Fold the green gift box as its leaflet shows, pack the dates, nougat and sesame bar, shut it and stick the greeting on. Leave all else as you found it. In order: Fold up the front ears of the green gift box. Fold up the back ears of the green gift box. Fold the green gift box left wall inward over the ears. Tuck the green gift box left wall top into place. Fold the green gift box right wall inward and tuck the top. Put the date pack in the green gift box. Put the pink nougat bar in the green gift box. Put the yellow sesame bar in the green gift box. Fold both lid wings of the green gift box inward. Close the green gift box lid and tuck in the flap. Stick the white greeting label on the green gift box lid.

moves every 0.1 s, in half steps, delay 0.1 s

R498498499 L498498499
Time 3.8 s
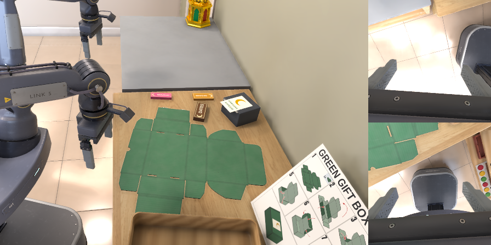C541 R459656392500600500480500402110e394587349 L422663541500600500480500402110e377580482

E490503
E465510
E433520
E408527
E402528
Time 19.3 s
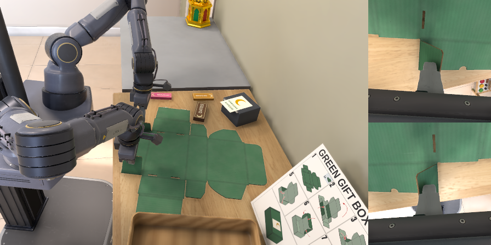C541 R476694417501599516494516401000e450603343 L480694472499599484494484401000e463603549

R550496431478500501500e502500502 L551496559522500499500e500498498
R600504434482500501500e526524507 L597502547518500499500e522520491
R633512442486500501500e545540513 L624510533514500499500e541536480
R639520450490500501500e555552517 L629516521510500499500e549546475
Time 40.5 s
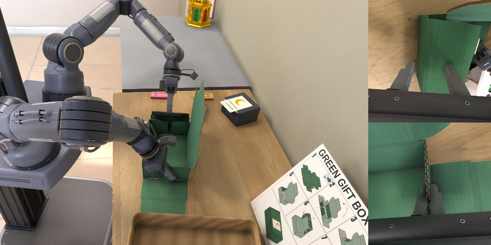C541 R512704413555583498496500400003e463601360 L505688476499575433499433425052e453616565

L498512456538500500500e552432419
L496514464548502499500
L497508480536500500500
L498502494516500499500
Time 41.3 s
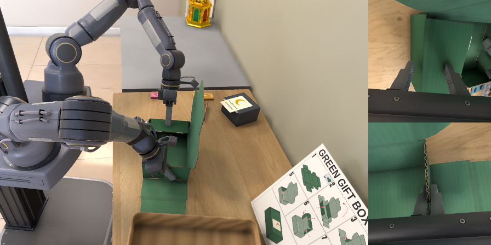C541 R512705413554584498497500400003e463601360 L505691466500591458498458409052e464600546

L502520496544498492494
L512524497549496475500
L520526501542494460486e510446393
L526528507531494452500e502456402
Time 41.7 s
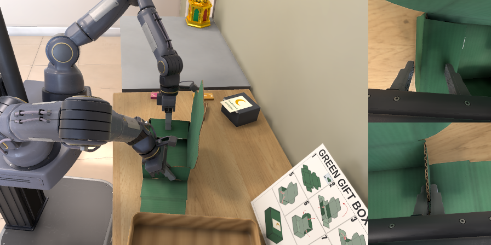C541 R512705413554584498497500400003e463601360 L505694465507598481497481402051e467592531

L526530507521494451500e498460392
L524536507513496453500e504478398
L518534505508498460462e518504427
L510526507503498474500e520518467
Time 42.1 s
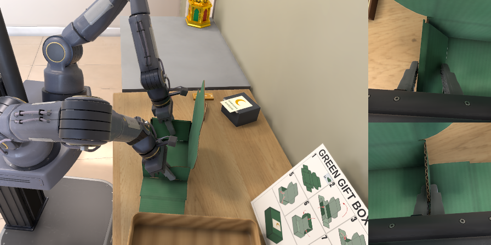C541 R512705413554584498497500400003e463601361 L511700466539592498498499400038e467584511

L504514506499500488500e512512493
L503514510
L503512512
L503512514
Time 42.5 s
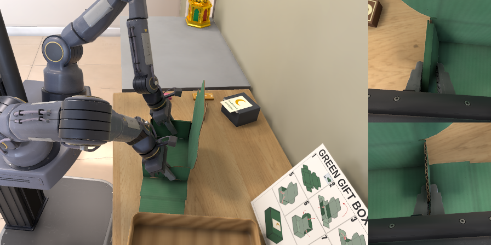C541 R512705413554584498497500400003e464601361 L512701467549587497496499400021e468584508

L503510516504496498500
L503510518
hold
hold
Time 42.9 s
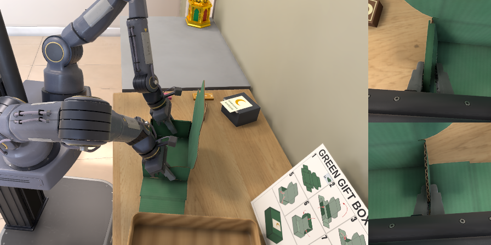C541 R512705413554584498497500400003e463601361 L512701468549587496496497400018e468584509

hold
hold
hold
hold
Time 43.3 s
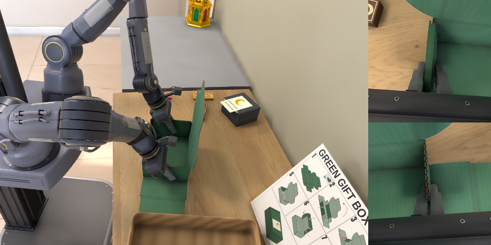C541 R512705413554584498497500400002e463601361 L512701468550587496496497400016e468584509

hold
hold
hold
hold
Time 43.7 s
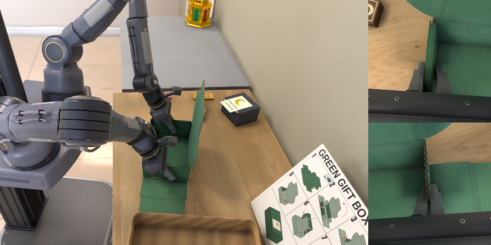C541 R512705413554584498497500400002e463601361 L512701468550587496496497400016e468584509

hold
hold
hold
L501510512
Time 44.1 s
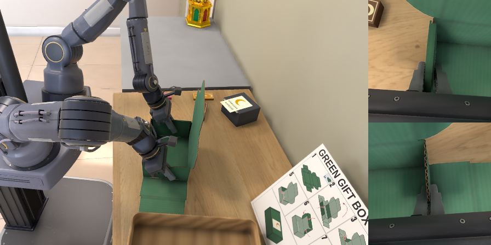C541 R512705413554584498497500400002e463601361 L512701468550587496496498400015e468584509

hold
hold
L501506512
L501504512
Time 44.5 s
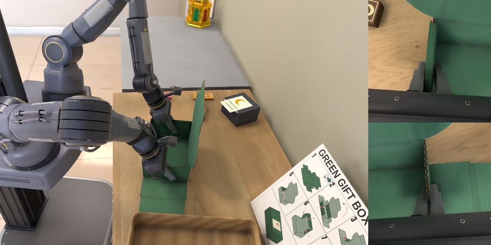C541 R512705413554584498497500400002e463601361 L512701468550586496496498400015e468584509

L501500512
L503498510
L503496510
L500498508
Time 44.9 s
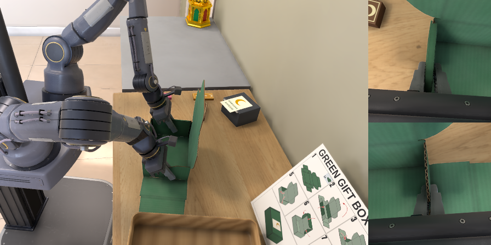C541 R512705413554584498497500400003e463601361 L512701469550586497497498400013e467584509

hold
hold
hold
hold
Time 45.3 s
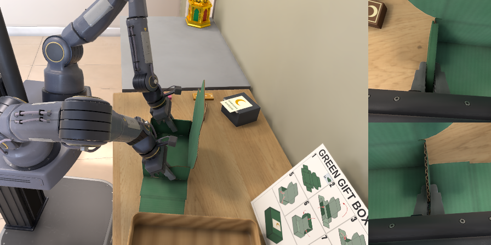C541 R512705413554584499497500400003e463601360 L512701469550586498497499400010e467584509

hold
R498498500500500500500
hold
hold
hold
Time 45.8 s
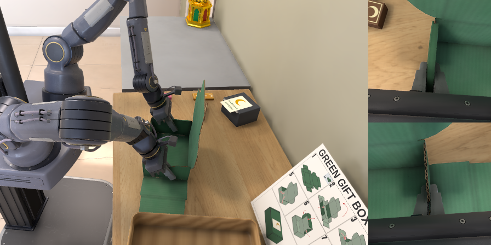C541 R512704413554584499497500400002e463601361 L512701470550586499497500400009e467584509

hold
R498498500
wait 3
R498498500500500500523 L500500502500498500508
hold
hold
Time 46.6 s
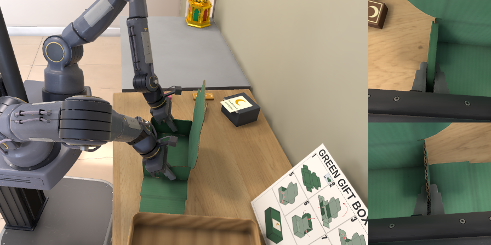C541 R512705413554584499497500400002e463601361 L512701470550587498497500400009e467584509

hold
hold
hold
R496494500500500504500
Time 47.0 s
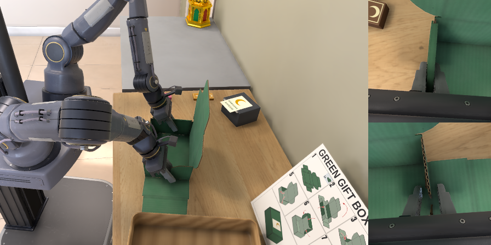C541 R512704413554584499497500400025e463601360 L512701470550587499498500400009e467584509

R490472499499500518500e480468503 L500502498500502500500
R484448499500500532500e466450504 L502504496500504500500
R480428499500502542500e460450498 L502510496
R478420499503502546500e465468492 L500518498
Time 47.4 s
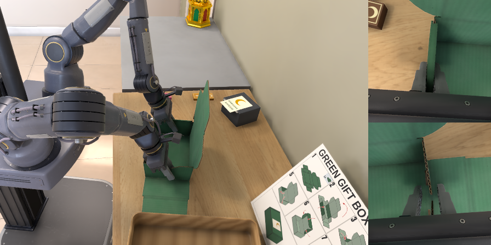C541 R510699413544590498497499400025e459595361 L513701470550586498497500400009e468584509

R471424488501502548500e473484485 L500528498
R461444456494502542500e473488479 L500534498
R458470422492500533497e464490466 L500532500500500500508
R470496398507500520500e448504439 L498530500
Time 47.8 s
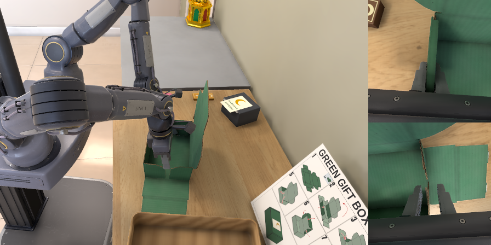C541 R505685409515599497496498400025e453589358 L513704469550587498496500400010e470587508

R488514391527500511500 L498532500500500500510
R500522386536500506500 L500532500500500498503
R504522388540498506497 L502528502502500496497
R504520392540498504500e443568417 L502528504502500494500
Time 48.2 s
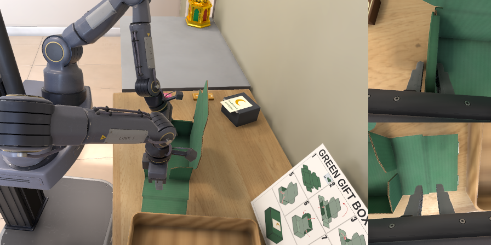C541 R501686387504599511496511401022e440592343 L513706469548588498496499400020e471587508

R503516402536498504497e452570431 L502530504
R501510444520498501500 L504530504504500492497
R501502482506498500497 L504532504
R500498502500500500500
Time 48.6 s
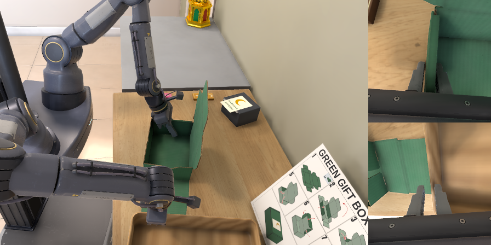C541 R502690369502594534496534406016e431604330 L512706469547588497496499400017e470587508

R500498502500500500497 L504532504504498492496
hold
R500498502498500500497 L504528504
L504520504
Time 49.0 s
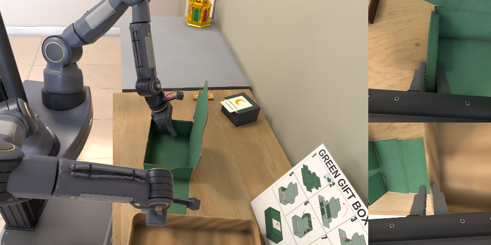C541 R502689369502594535497535406010e431605330 L512706469546589497496499400013e470587508

R500498502500500500497 L502510504
L502500504
L502494504
L502494502
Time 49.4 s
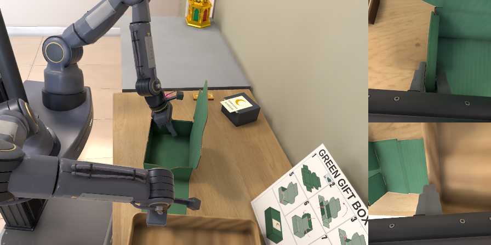C541 R502690369502594535496535406000e431604330 L512706469547588498496499400013e470587508

R498498502
hold
L498500502500500496500
hold
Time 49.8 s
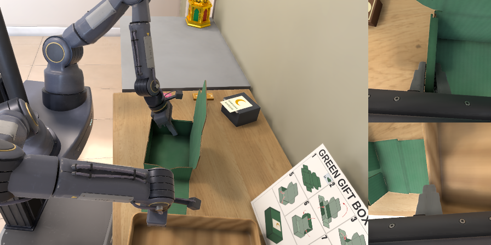C541 R502689369502594535496535406000e431604330 L513705469549587498496500400013e470587508

L498500502
hold
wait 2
R498500504
hold
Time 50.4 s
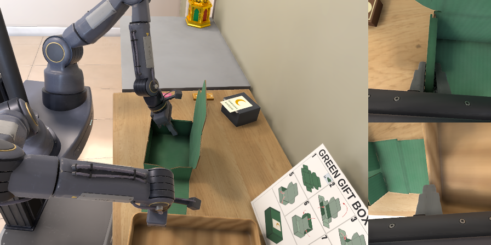C541 R502689369502594535496535406000e431604330 L513705469550587498496500400013e470587509

hold
hold
R502498502 L500500502500500500487
R504496504 L500500504
